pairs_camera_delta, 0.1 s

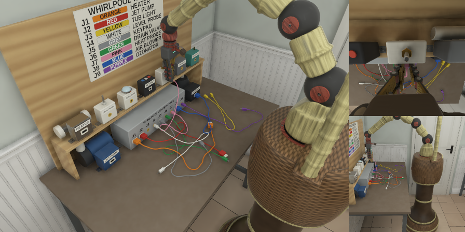R -19 -207 1328, 2 77 64, 60 -52 61, 15. Base. Camera 1777, -1 -77 -64

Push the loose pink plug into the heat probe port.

position x=+1 y=-1 z=-2 rotation rx=+0.1 ry=+0.0 rz=+0.1 grip=+8 | base forward=+0 left=+0 turn_left=+0.0
